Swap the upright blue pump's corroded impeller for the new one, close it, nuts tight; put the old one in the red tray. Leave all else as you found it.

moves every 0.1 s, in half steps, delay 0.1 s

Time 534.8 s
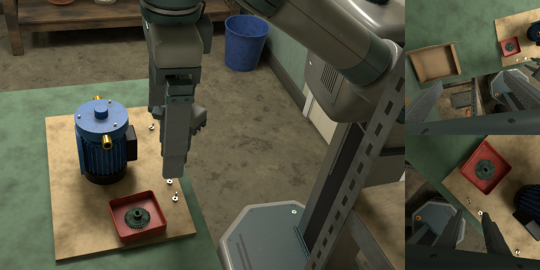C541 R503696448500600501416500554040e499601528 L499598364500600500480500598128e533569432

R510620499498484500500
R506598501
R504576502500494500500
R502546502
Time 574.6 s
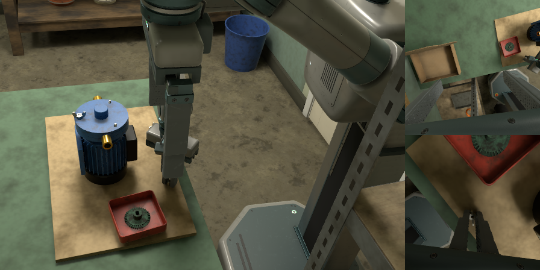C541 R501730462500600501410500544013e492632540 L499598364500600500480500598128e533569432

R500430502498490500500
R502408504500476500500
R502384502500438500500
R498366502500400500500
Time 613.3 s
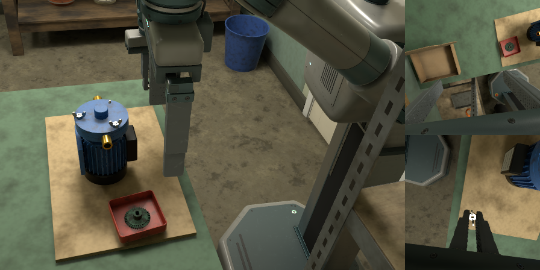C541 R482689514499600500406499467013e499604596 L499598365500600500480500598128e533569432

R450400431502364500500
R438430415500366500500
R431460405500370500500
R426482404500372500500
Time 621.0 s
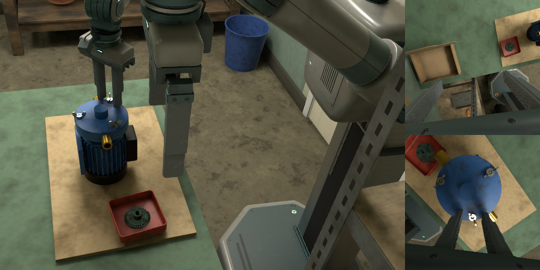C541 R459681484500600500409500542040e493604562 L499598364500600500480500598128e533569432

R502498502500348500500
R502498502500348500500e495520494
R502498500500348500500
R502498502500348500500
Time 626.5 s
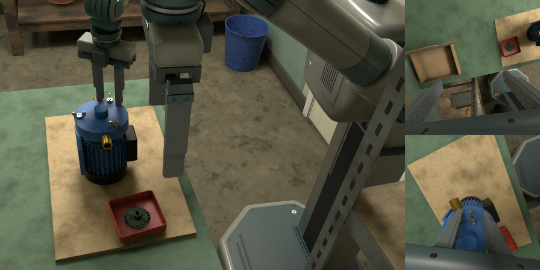C541 R459680484500600500596500473040e498588556 L499598364500600500480500598128e533569432

R502498502500370500500
R502500502500356500500
R502498502500352500500
R502500502500352500500
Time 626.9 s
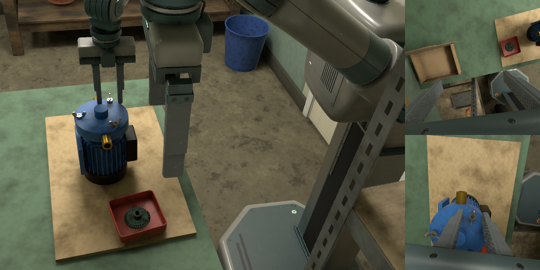C541 R459680484500600500595500532040e496592558 L499598365500600500480500598128e533569432

R500498502500352502500
R502500502500352500500
R502498502500350500500e492528503
R502498502500350500500
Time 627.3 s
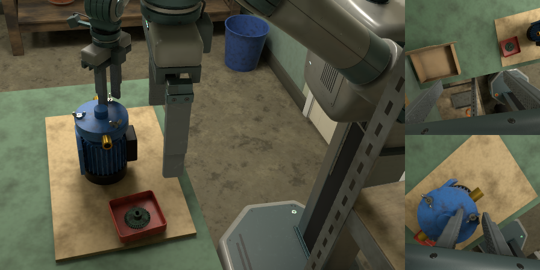C541 R459680484500600500550500587040e495597560 L499598364500600500480500598128e533569432

R502498502500350500500
R502498500498352500500
R502500502500352500500
R502498502500352500500
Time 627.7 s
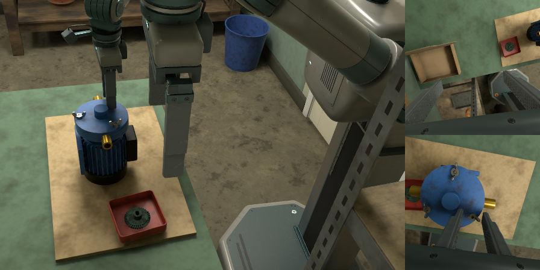C541 R459680484500600500468500595040e493601561 L499598364500600500480500598128e533569432

R502498502500350500500
R502498502500350500500e496520498
R502498500500352500500
R502498502500352500500
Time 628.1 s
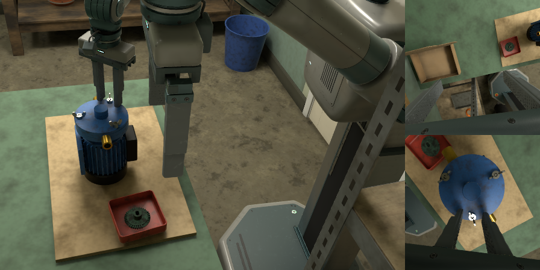C541 R459680484500600500405500530040e493605562 L499598365500600500480500598128e533569432

R504498502500352500500
R502498502500350500500
R502498500500350500500
R502498502500350500500
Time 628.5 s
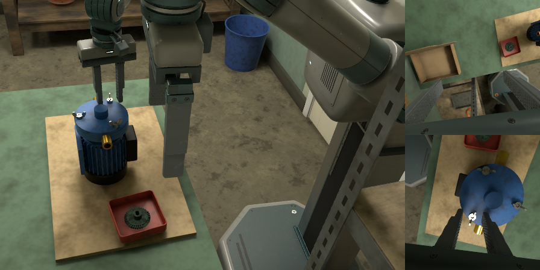C541 R459680484500600500409500459040e492608563 L499598364500600500480500598128e533569432

R504498502500352500500e497514494
R502498502500352500500
R502498502500352500500
R502498502500350500500
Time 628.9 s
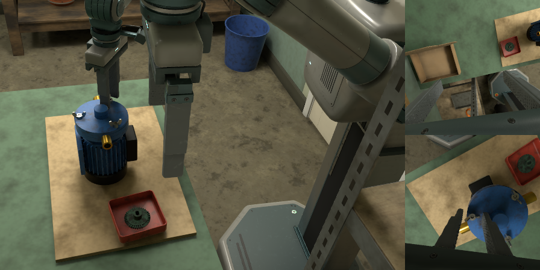C541 R459680484500600500480500402040e492610563 L499598365500600500480500598128e533569432

R502498502500350500500
R502500502500358500500
R502498502500398500500
R502498502500444502460
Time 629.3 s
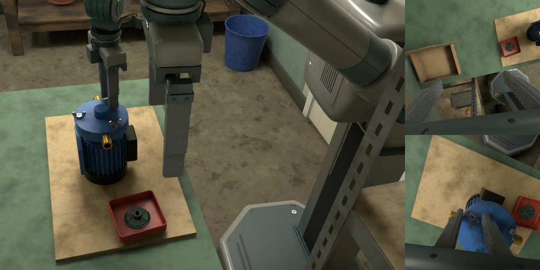C541 R459680484500600500551500414040e491613563 L499598365500600500480500598128e533569432

hold
hold
R502498502500498500500
hold
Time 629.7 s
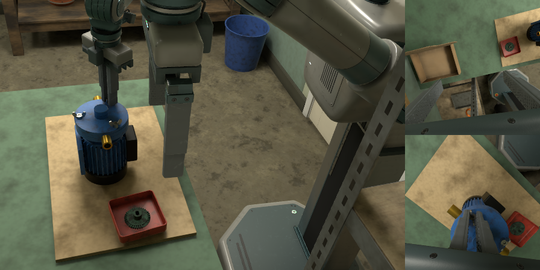C541 R459680484500600500577500436013e491614563 L499598364500600500480500598128e533569432

hold
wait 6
R502498502500546500500
R502498502500594500500e501490494
R502498502500632500500
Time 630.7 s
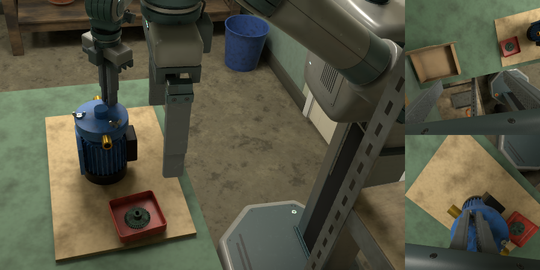C541 R459680484500600500577500436013e491614563 L499598364500600500480500598128e533569432

R502498502500644500500
R502498502500648500500
R502498502500648500500
R502498502500650500500
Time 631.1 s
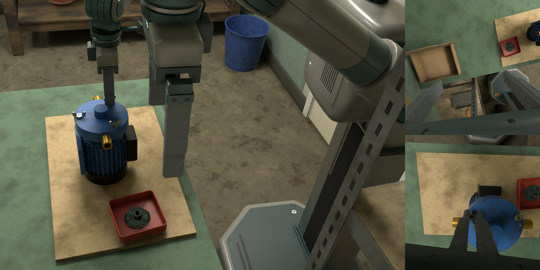C541 R459681484500600500508500400013e491611563 L499598364500600500480500598128e533569432

R502498502500650500500e503484494
R502498502500650500500
R502498502500648500500
R502498502500648500500
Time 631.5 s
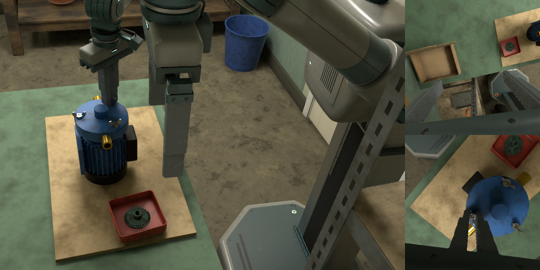C541 R459681484500600500431500428013e492609563 L499598365500600500480500598128e533569432

R502498502500648500500
R502498502500650500500
R502498502500650500500
R502498502500650502500e503482492
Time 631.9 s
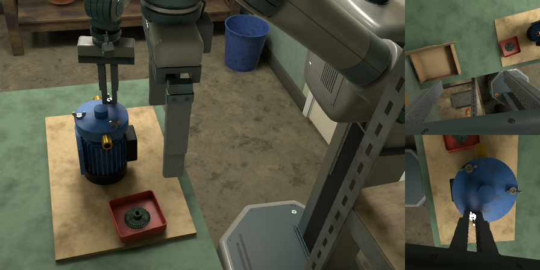C541 R459681484500600500400500502013e492606563 L499598364500600500480500598128e533569432

R502498502500650502500
R502498502500650500500
R502498502500648500500
R502498502500648500500e507476489
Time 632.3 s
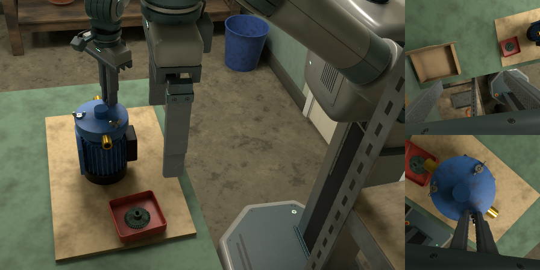C541 R459681484500600500435500576013e493603562 L499598364500600500480500598128e533569432

R502498502500648500500
R500498502500650500500
R500498502500650500500
R500498502500650500500
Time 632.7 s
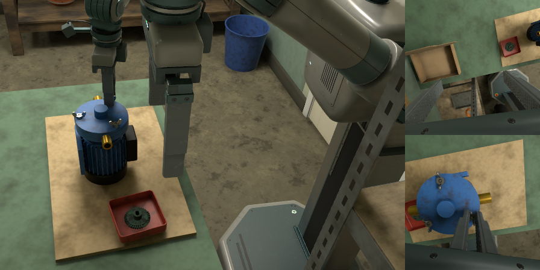C541 R459681484500600500513500599013e494599561 L499598365500600500480500598128e533569432

R500498502500650500500
R502498502500650500500
R502498502500650500500
R502498502500648500500e510472479
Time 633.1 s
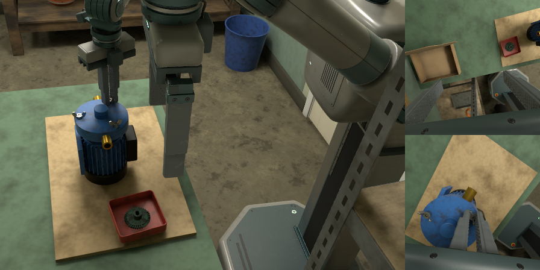C541 R459681484500600500583500556013e495595560 L499598364500600500480500598128e533569432

R502498502500640500500
R502498502500602500500e509474477
R502498502500558500527
hold
